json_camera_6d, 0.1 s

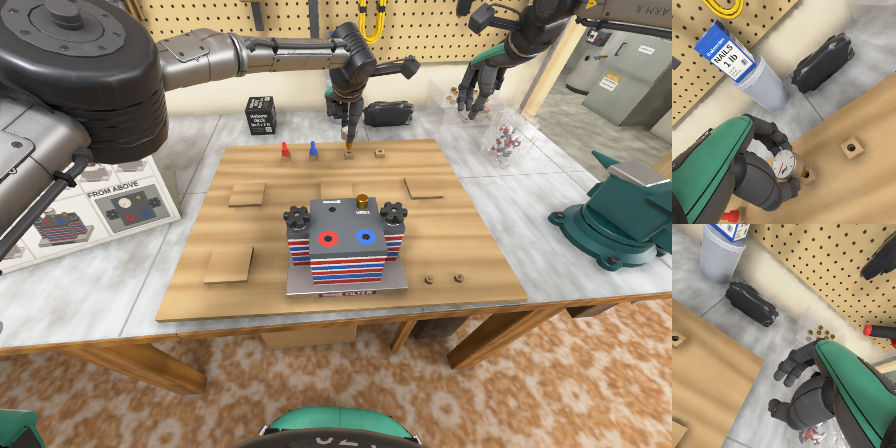R 288 -250 553, 0 67 75, -6 -74 67, 22, tips 15 28 125, 24 66 126, 6 66 125, -10 40 66, -21 39 60. L 32 -219 613, -1 64 77, 7 77 -64, 32, tips 15 -25 124, 24 -72 125, 6 -72 125, -10 -42 56, -22 -42 51. Base. Head 3 44. Camera 393, 0 -66 -75
{"right": {"position": [0.288, -0.250, 0.553], "rotation": [-0.998, 0.046, -0.036, -0.059, -0.744, 0.665], "gripper": 0.022, "thumb": [0.015, 0.028, 0.125], "index": [0.024, 0.066, 0.126], "middle": [0.006, 0.066, 0.125], "ring": [-0.010, 0.040, 0.066], "little": [-0.021, 0.039, 0.060]}, "left": {"position": [0.032, -0.219, 0.613], "rotation": [0.998, -0.043, 0.051, 0.065, 0.769, -0.636], "gripper": 0.032, "thumb": [0.015, -0.025, 0.124], "index": [0.024, -0.072, 0.125], "middle": [0.006, -0.072, 0.125], "ring": [-0.010, -0.042, 0.056], "little": [-0.022, -0.042, 0.051]}, "base": [0.000, 0.000, 0.000], "head": [0.054, 0.766]}

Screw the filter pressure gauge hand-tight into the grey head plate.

{"right": {"position": [0.288, -0.250, 0.553], "rotation": [-0.998, 0.046, -0.036, -0.059, -0.744, 0.665], "gripper": 0.023, "thumb": [0.015, 0.028, 0.125], "index": [0.024, 0.066, 0.126], "middle": [0.006, 0.065, 0.125], "ring": [-0.010, 0.040, 0.066], "little": [-0.022, 0.039, 0.060]}, "left": {"position": [0.032, -0.235, 0.594], "rotation": [0.998, -0.043, 0.051, 0.066, 0.769, -0.636], "gripper": 0.017, "thumb": [0.018, -0.050, 0.116], "index": [0.022, -0.058, 0.122], "middle": [0.006, -0.060, 0.121], "ring": [-0.010, -0.042, 0.056], "little": [-0.021, -0.041, 0.051]}, "base": [0.000, 0.000, 0.000], "head": [0.053, 0.764]}
